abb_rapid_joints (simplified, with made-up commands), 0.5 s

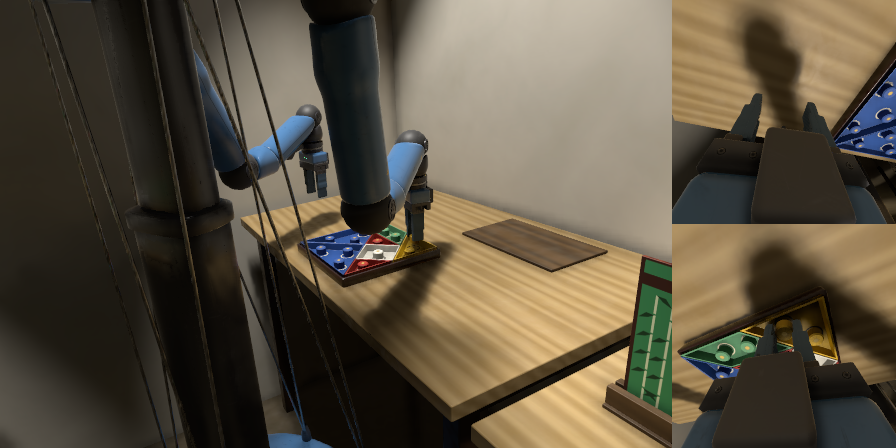R joints -10 3 104 0 -106 53, 445 -151 51, 0 0 -100, -68 -73 0, 25. L joints 0 19 93 0 -112 -26, 541 219 108, 0 0 -100, -43 -90 0, 60. Torso joints 716. Base. Camera -586 -640 485, 77 55 -33, 55 -83 -9
T_ROB_R: MoveAbsJ [-10.0,2.8,103.8,0.1,-106.4,53.0], v10, fine, tool0;
T_ROB_R: g_MoveTo 25.3;
T_ROB_L: MoveAbsJ [0.4,18.8,92.9,0.0,-111.6,-25.6], v10, fine, tool0;
T_ROB_L: g_MoveTo 60.1;
Set_torso [716.0];
Set_base [0.0,0.0,0.0];

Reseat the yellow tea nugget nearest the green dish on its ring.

T_ROB_R: MoveAbsJ [-1.2,11.5,95.4,0.1,-106.8,44.2], v200, fine, tool0;
T_ROB_R: g_MoveTo 23.2;
T_ROB_L: MoveAbsJ [0.4,18.7,93.2,0.0,-111.7,-25.6], v10, fine, tool0;
